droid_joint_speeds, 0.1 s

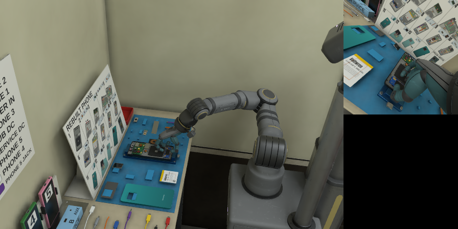R joints 94 84 107 134 87 -67 -131, 424 -40 38, -3 16 -99, 100 -2 -3, 14, tips 14 20 91, 14 58 92, 6 36 60. Torso joints 416. Base. Camera 265 979 928, 12 -81 -57, -99 -16 3

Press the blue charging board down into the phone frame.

[0.00, 0.00, 0.00, 0.00, 0.00, 0.00, 0.00, 0.84, 0.000, 0.000, 0.000, 0.000, 0.000, 0.000, 0.000, -0.001, 0.012, 0.000, 0.000, 0.000, 0.00]
